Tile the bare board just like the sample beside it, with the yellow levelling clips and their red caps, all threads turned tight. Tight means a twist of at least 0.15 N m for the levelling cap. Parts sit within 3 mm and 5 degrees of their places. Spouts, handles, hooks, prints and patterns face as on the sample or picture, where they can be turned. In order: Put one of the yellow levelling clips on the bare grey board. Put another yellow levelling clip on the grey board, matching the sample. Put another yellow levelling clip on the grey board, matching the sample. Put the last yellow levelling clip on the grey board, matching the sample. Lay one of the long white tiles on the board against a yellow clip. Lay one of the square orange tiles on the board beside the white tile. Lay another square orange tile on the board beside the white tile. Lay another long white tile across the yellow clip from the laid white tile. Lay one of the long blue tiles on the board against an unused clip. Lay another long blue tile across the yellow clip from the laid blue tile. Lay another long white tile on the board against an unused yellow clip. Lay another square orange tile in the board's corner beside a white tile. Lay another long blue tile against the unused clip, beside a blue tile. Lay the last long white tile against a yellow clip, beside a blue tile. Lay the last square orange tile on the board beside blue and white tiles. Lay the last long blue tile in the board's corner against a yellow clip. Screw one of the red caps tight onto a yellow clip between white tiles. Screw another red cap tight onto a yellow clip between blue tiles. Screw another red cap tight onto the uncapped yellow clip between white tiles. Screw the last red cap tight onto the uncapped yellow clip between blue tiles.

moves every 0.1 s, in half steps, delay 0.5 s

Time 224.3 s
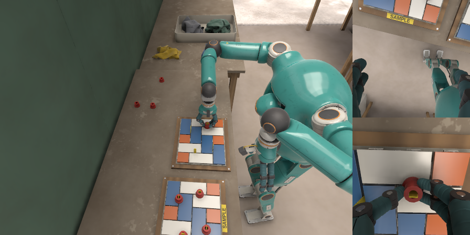C546 R529740458501600500599500490016t500483645i512516646m488517646e540672531 L561682354501600500490500599126t500575645i512426647m488426647e618645311

R500500500501608502500
R502500499501608502500e502502499
R502502499501610502500
R502502499501608502500
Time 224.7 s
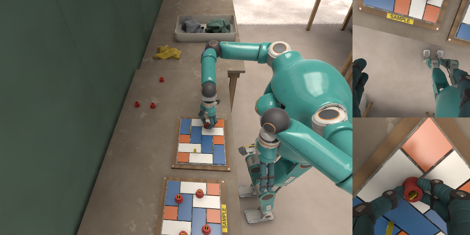C546 R529740458501600500562500421016t500483645i512516646m488517646e540673532 L561682354501600500490500599126t500575645i512426647m488426647e618645311

R502502499500608500500
R502500499500608500500e499504498
R502500499501608502500
R501500497501608502500
